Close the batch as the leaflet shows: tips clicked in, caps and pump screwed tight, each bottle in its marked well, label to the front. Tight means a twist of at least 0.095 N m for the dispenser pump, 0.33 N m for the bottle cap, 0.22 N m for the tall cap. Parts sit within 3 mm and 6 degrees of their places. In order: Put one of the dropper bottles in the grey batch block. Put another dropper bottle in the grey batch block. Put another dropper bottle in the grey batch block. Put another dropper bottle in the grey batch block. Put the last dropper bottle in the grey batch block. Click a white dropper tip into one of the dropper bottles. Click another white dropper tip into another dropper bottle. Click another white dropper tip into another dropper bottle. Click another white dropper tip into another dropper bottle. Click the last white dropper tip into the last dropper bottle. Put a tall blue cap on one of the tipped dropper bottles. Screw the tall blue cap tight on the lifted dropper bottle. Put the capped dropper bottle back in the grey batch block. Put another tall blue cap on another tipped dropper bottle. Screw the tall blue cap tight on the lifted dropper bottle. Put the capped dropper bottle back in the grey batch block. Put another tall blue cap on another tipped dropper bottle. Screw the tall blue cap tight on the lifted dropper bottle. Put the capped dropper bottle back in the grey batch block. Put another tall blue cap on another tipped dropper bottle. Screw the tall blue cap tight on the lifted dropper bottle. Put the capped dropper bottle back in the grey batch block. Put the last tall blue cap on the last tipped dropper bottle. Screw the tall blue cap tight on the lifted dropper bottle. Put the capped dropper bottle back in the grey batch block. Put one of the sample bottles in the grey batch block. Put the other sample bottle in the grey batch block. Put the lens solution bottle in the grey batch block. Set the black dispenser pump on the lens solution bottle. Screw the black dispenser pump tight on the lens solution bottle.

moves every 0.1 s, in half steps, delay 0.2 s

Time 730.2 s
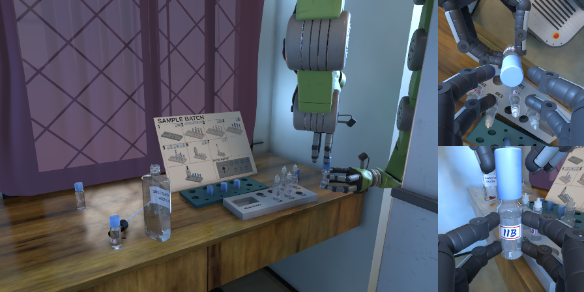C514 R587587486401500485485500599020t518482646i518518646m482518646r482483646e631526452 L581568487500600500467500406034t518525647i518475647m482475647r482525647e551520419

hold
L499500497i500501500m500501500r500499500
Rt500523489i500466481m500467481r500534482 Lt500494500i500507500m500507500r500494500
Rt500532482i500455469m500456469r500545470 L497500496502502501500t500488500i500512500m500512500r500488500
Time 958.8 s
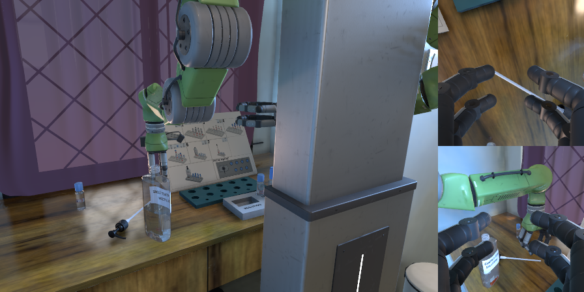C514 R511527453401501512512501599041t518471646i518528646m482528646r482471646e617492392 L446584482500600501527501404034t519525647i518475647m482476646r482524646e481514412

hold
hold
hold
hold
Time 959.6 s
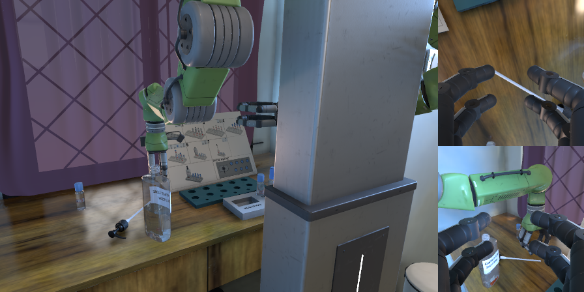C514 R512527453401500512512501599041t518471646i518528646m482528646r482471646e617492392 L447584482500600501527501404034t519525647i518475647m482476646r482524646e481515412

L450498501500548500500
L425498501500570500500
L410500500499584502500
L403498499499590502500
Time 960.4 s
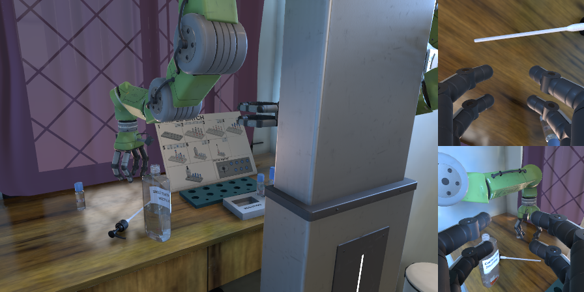C514 R512527453401500512512501599041t518471646i518528646m482528646r482471646e618492392 L423583482501600501451501413038t519527647i518473647m482473646r482527646e470515421

L405496499499592502500
L405496499499592502500
L409496501501588503500
L421496499501578503500
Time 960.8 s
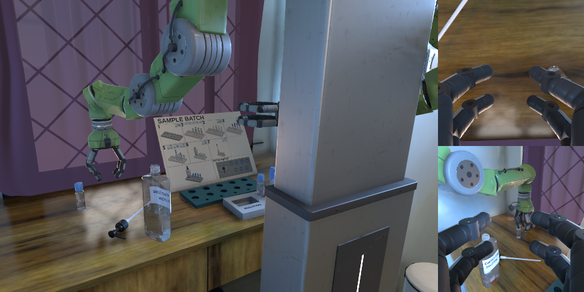C514 R512527453401500512512501599041t518471646i518528646m482528646r482471646e618492392 L403582481501600501408501462038t519527647i518473647m482473646r482527646e458513428

L439496499500562504500
L466496500500536504500
hold
hold
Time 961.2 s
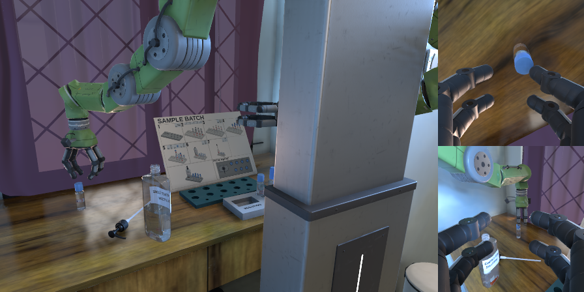C514 R512527453401500512512501599041t518471646i518528646m482528646r482471646e618492392 L386582481501600500401501517038t519527647i518473647m482473646r482527646e445507433

hold
hold
hold
hold
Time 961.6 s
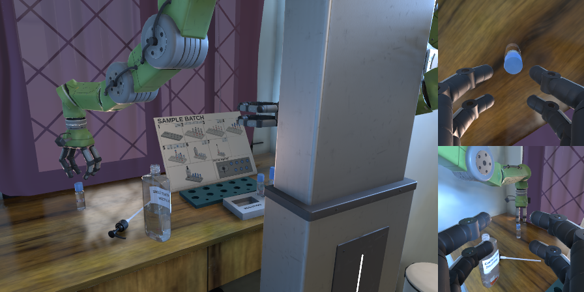C514 R512527453401500512512501599041t518471646i518528646m482528646r482471646e618492392 L385582481500600500403500522038t519527647i518473647m482473646r482527646e445507434

hold
L500518500
L497536501
L497542501
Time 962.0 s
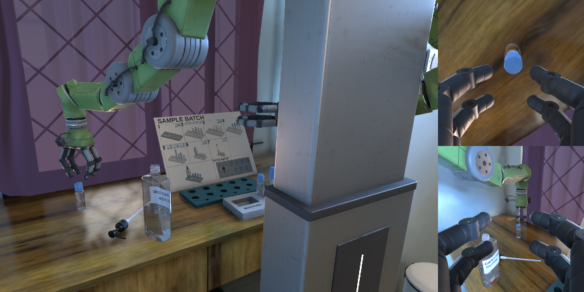C514 R512527453401500512512501599041t518471646i518528646m482528646r482471646e618492392 L385582481500600500403500522038t519527647i518473647m482473646r482527646e445507434

L499536502
L503522499
hold
hold
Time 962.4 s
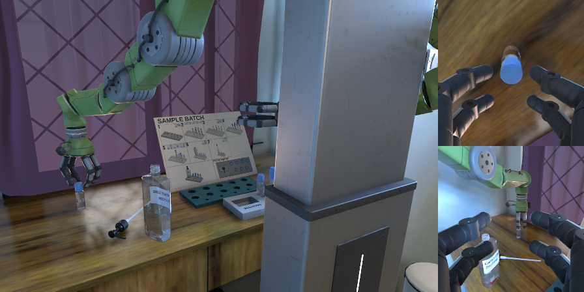C514 R512527453401500512512501599041t518471646i518528646m482528646r482471646e618492392 L384590482500600500402500522038t519527647i518473647m482473646r482527646e442507435

Lt500497500i500503500m500502500r500498500
Lt500492500i500509500m500508500r500493500
Lt500499500i500502500m500502500r500498500
Lt500489496i500517494m500516495r500484495
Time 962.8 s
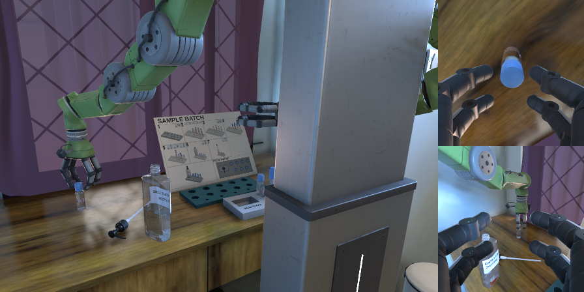C514 R512527453401500512512501599041t518471646i518528646m482528646r482471646e618492392 L385591482500600500402500522037t519526647i518473647m482473646r482527646e443507435

Lt500498500i500502500m500501500r500499500
Lt500497501i500503501m500503501r500498501
Lt500503502i500496502m500499503r500501503
Lt500503500m500502501
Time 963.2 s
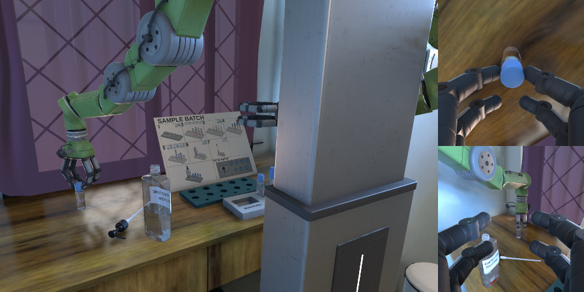C514 R512527453401500512512501599041t518471646i518528646m482528646r482471646e618492392 L384591482500600500402500522021t519519645i518482645m482484644r482516644e443507435

Lt500485494i500521491m500520492r500481492
Lt500470486i500539478m500536479r500464479
Lt499500500i500501500m500499500r500500501
L500498500t499491496i500515494m500506498r500494498
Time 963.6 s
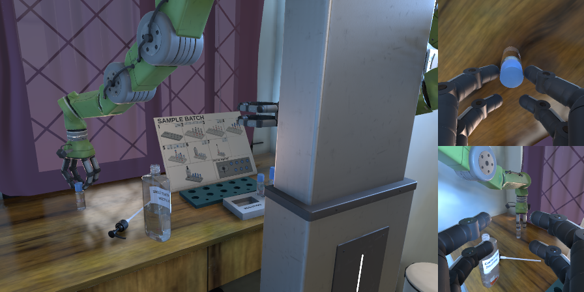C514 R512527453401500512512501599041t518471646i518528646m482528646r482471646e618492392 L385591482500600500402500522021t519519646i518482646m482486646r482515646e443507435

L500496500i500516494r500493498
L497484496t500487495i500519492m500511495r500489495
L489470492
L460468477t501487495i500519493m500510496r500490496
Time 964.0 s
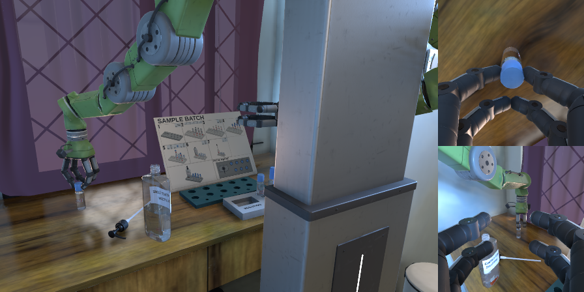C514 R512527453401500512512501599041t518471646i518528646m482528646r482471646e618492392 L384591482500600500402500522019t518518646i518483645m482494642r482506643e442507435

L432476462i500518493
L410478452t500488496i500517494m500509497
L405480449t500491497i500513495m500505498r500495498
L417482456500500500500t500493498i500511496m500503499r500497499
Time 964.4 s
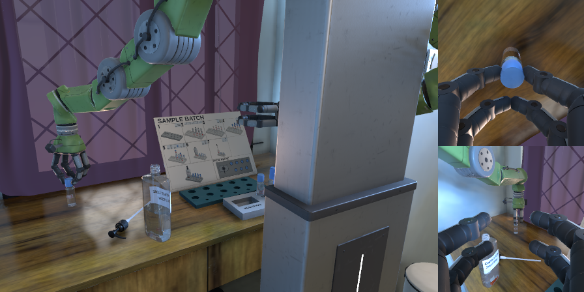C514 R512527453401500512512501599041t518471646i518528646m482528646r482471646e618492392 L376585477500600500402500522018t519518646i518484646m482495643r482506643e438504434

L438486467t500496499i500506498m500498501r500501501
L468490483
L492492494i500505499r500501501
L503496499m500499500r500501500
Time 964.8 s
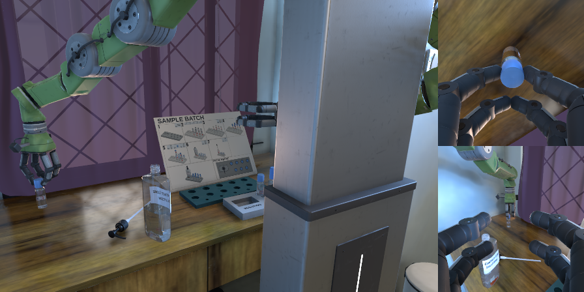C514 R512527453401500512512501599041t518471646i518528646m482528646r482471646e618492392 L359583468501600500402501522019t519518646i518484646m482494643r482507644e422490435

Lt500496499i500505499r500502501
Lt500497499i500505499m500498501
Li500504499m500498501r500502501
Lt500498499m500497501r500503500
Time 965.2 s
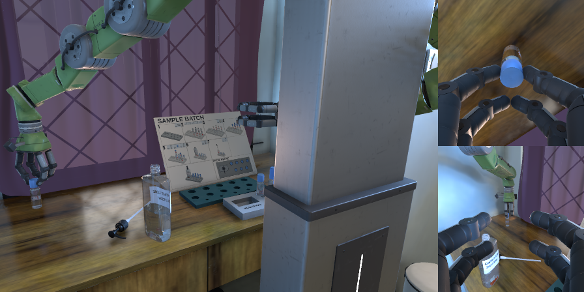C514 R512527453401500512512501599041t518471646i518528646m482528646r482471646e618492392 L358582468500600500403500522020t519518646i518482646m482492644r482508644e420487435

Li500503499m500497501r500503500
B498498500
Lt500496499i500506498m500502500r500498500 B497496500
Lt500492497i500511496m500507497r500493497 B496495500
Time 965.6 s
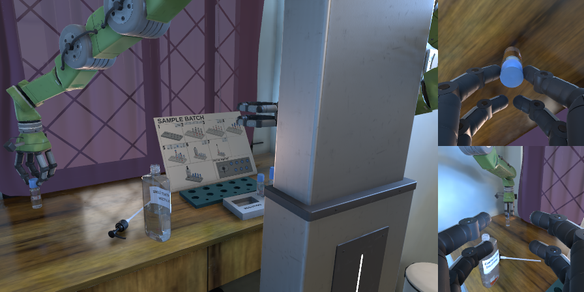C514 R512527453401500512512501599041t518471646i518528646m482528646r482471646e618492392 L358582467500600500402500522021t519519646i518482647m482489645r482511645e420487435

Lt500491497i500513495m500509496r500491496 B495495500
Lt500493498i500511496m500506498r500494498 B494494500
Lm500503499 B494493500
Li500510497m500502500r500498500 B494492501
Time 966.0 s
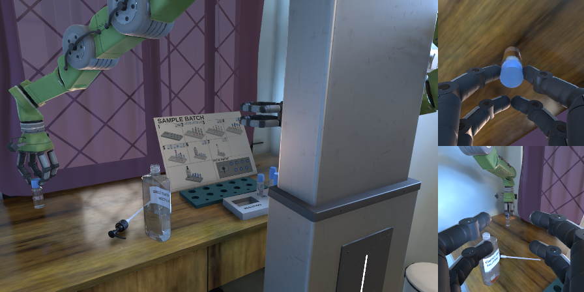C514 R514527452401500512512501599041t518471646i518528646m482528646r482471646e620492392 L360582467500600500402500522019t519518646i518483646m482493643r482507643e423487434

Lt500495498i500508497m500499500r500500501 B493492501
Lt500496499i500506499m500498501r500502501 B493492500
Lt500497499i500504499m500497501r500503501 B493492500
Lm500497501r500503501 B494492500
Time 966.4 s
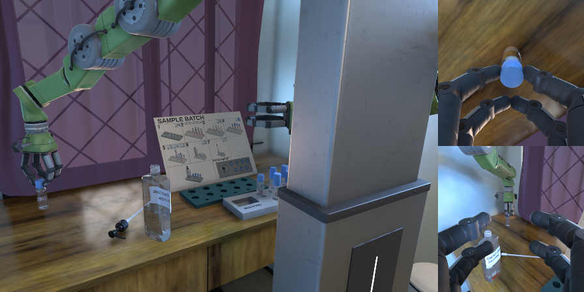C514 R518527451401500511511501599041t518471646i518528646m482528646r482471646e624492391 L364582466500600500402500522019t519518646i518483646m482493644r482507644e426487433

Lt500498499i499503499m500497501r500503501 B494493500
Lr500503501 B495494500
Lm500498501 B495494500
Lm500499500r500501500 B496495500
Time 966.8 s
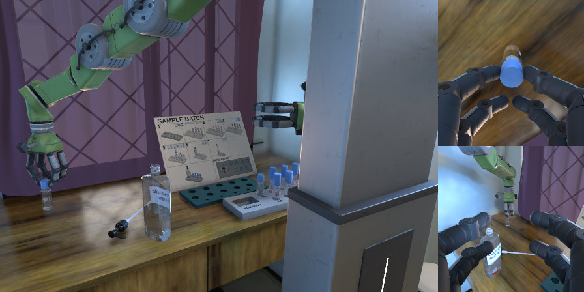C514 R523527450401500512512501599041t518471646i518528646m482528646r482471646e628492390 L368582465500600500402500522020t519519646i518482647m482490645r482510645e431487432

Lt500495499i499506498m500502499r500497499
Li499508497m500504498r500496498 B499499501
Lt500494498m500505498r500495498
Lt500495498m500502499r500498499 B499499500
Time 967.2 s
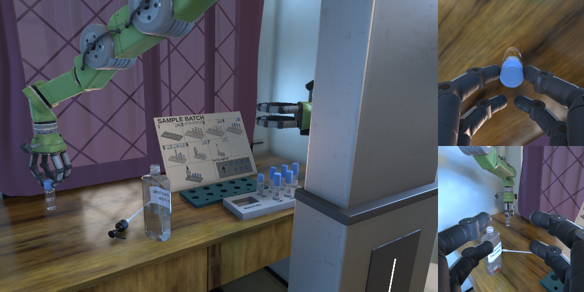C514 R525527450401500511511501599041t518471646i518528646m482528646r482471646e631492390 L371582464500600500402500522020t519519646i518482647m482489645r482511646e433487432

Lt500496499i499505499m500499501r500501501 B498498499
Lt500497499m500498501r500503501 B497496500
Li499504499m500497501 B496495500
Lt500498499r500503501 B495494500
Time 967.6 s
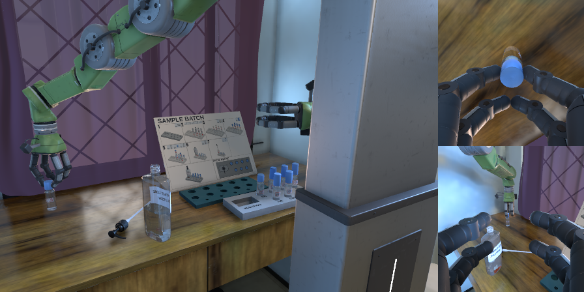C514 R525527450401500511511501599041t518471646i518528646m482528646r482471646e631492390 L371582464500600500402500522020t519518646i518483646m482492644r482508644e434487432

Li499503499m500498501 B494493500
Lm500498501 B494493501
Lt500496499i499505498m500501500r500499500 B493492501
Li499507498m500502499r500497499 B493492500
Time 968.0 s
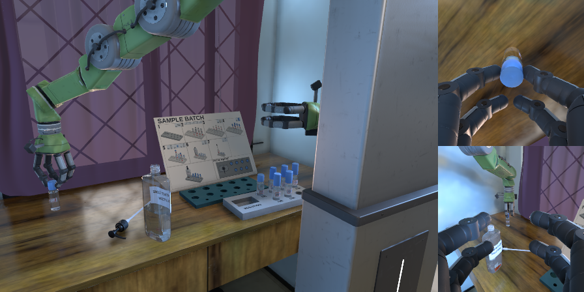C514 R529527449401500511511501599041t518471646i518528646m482528646r482471646e635492389 L374582464500600500402500522020t519519646i518482647m482490645r482511645e437487431

Lm500503499 B493492500
Li499506498m500501499r500499499 B494492500
Lt500497499i499504498m500499500r500501500 B494492500
Li499503499m500498501r500502501 B494493500
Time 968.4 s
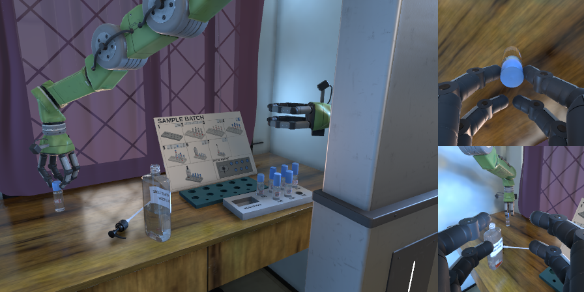C514 R533527448401500511511501599041t518471646i518528646m482528646r482471646e639492388 L378582462500600500402500522020t519519647i518483647m482491645r482509645e441487430

Lr500502501 B495494500
Lt500496499i499505499m500500501r500500501 B496495500
Lm500501500 B497496500
Lt500497499i499504499m500501500r500501500 B497498501
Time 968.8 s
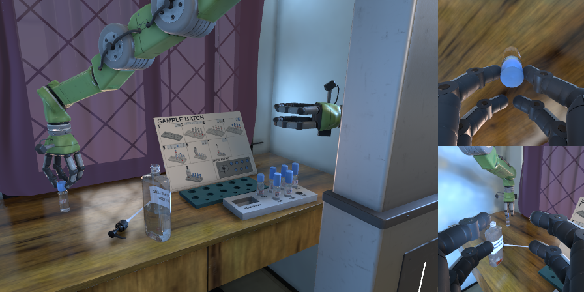C514 R537527448401500511511501599041t518471646i518528646m482528646r482471646e642492387 L382582462500600500402500522020t519519647i518482647m482489645r482510645e445487429

Lt500498499m500499500
B499499500
Li499503499m500498500r500501500
Lt500498500i499503499 B498497500
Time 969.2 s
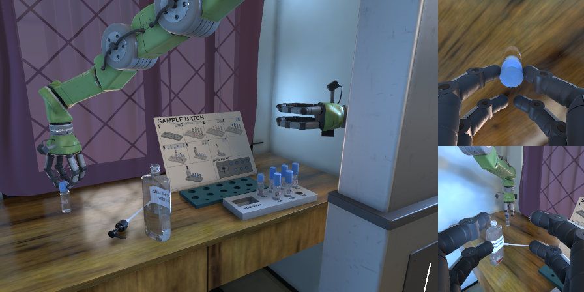C514 R538527447401500511511501599041t518471646i518528646m482528646r482471646e644492387 L384582461500600500402500522020t519518647i518482647m482490646r482511646e446487429

Lt500497500i499504499m500501500r500499500 B497496500
Lt500496499i499506498m500503499r500497499 B495495500
Li499506498r500498499 B495494500
Lt500497499i499505499m500501500 B494493500
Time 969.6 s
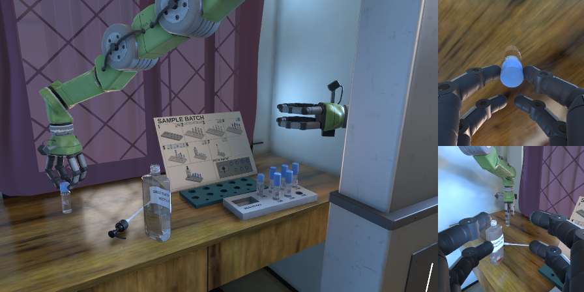C514 R539527447401500511511501599041t518471646i518528646m482528646r482471646e645492387 L385582461500600500402500522021t519519647i518482647m482488646r482512646e447487429

Li499504499m500499501r500501501 B494492500
Lt500498499m500498501r500502501 B493492500
Li499503499 B493492501
Li499503499m500498500r500502500 B493492501
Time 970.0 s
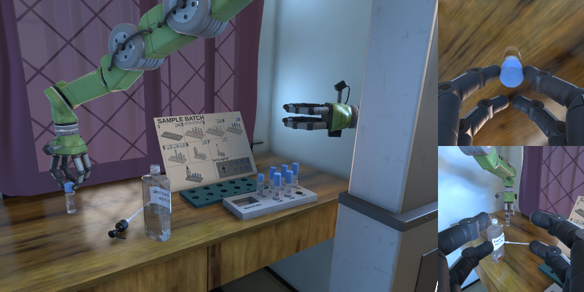C514 R543527446401500511511501599041t518471646i518528646m482528646r482471646e649492386 L389582460500600500402500522020t519518647i518482647m482490645r482510645e451487428

Li499503499 B494492500
Lt500498500i499503499 B494493500
B494494500
Li499504498m500501500r500499500 B495494500
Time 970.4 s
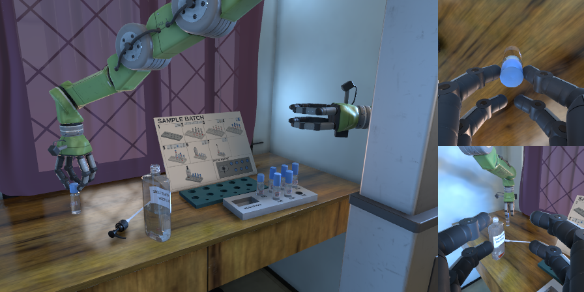C514 R547527445401500511511501599041t518471646i518528646m482528646r482471646e653492385 L393582459500600500402500522021t519519647i518482647m482488646r482512646e455487427

Li499504499 B496495500
Li499503499 B497496500
Li499502499m500499500r500501500
Li499502499 B499499500
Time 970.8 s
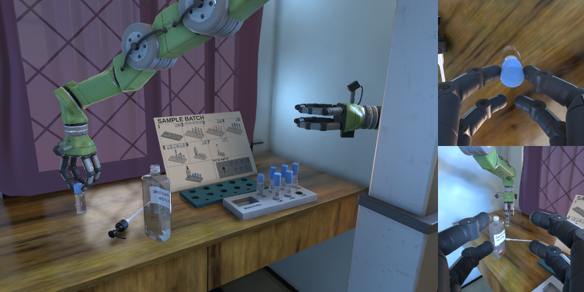C514 R550527445401500511511501599041t518471646i518528646m482528646r482471646e656492385 L396582458500600500402500522021t519519647i518483647m482488646r482512646e458487426

Li499502499 B495495501
Li499503499 B489487501
B486483500
B489487500
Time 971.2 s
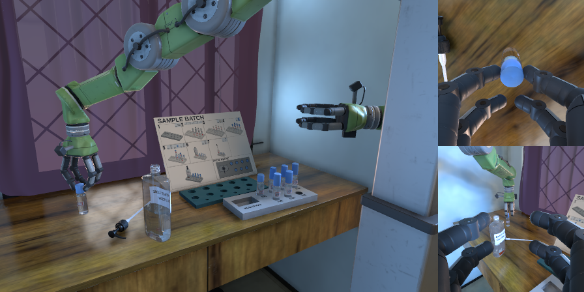C514 R551527444401500511511501599041t518471646i518528646m482528646r482471646e658492384 L397582458500600500402500522021t519519647i518482647m482488646r482513646e460487426

hold
hold
hold
hold
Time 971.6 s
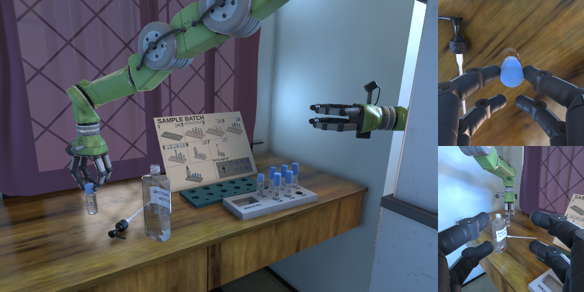C514 R560527442401499511511501599041t518471646i518528646m482528646r482471646e665492383 L406580456499600500402499521021t519519647i518482647m482488646r482513646e467487424

hold
hold
hold
hold
